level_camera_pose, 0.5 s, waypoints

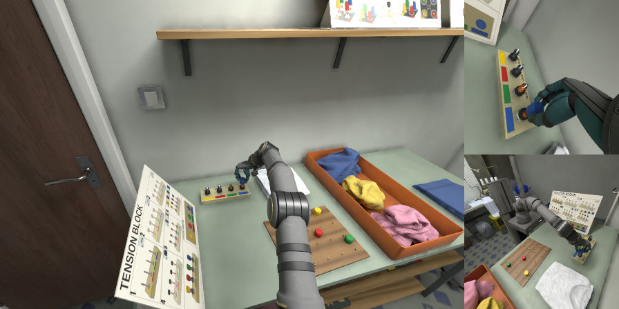R 47 591 678, 0 100 0, -79 0 62, 23, tips 13 21 105, 21 56 106, 5 56 106. Base. Camera 1482, 0 56 83, 100 0 0
R512648419500600500421500562023t500500500i500500500m500500500 B500500500

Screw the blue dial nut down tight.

R512648419500600500462500593006t501519494i499492498m500492497
